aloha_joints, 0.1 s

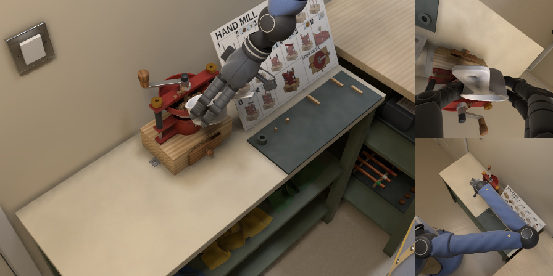R joints 109 53 -116 132 -50 -16 69, 668 -155 236, 38 33 -86, -14 94 30, 73, tips 0 -45 177, 15 47 179, -15 52 178. Torso joints 710. Base. Camera 243 515 1095, 34 -53 -78, -84 -55 0
[1.909, 0.932, -2.019, 2.311, -0.875, -0.272, 1.204, 0.48, 0.000, -0.045, 0.177, 0.015, 0.047, 0.179, -0.015, 0.052, 0.178, 0.710, 0.000, 0.000, 0.000]

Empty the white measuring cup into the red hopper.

[1.865, 0.869, -2.031, 2.387, -0.875, -0.524, 1.201, 0.38, 0.000, -0.029, 0.174, 0.015, 0.038, 0.178, -0.015, 0.038, 0.177, 0.710, 0.000, 0.000, 0.000]
